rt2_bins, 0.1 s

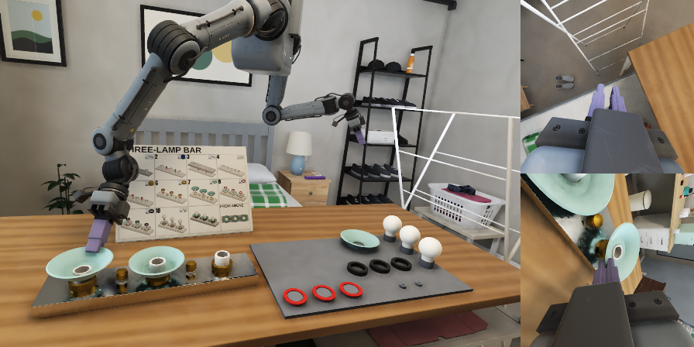R -194 -696 85, 18 -69 -70, 18 -68 71, 4. L 438 301 271, 48 13 -87, -4 -98 -17, 14. Base. Camera 292 -1194 446, -22 94 -26, 97 24 8

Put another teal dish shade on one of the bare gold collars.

0 128 128 126 128 128 128 254 128 128 128 128 128 128 217 128 128 128
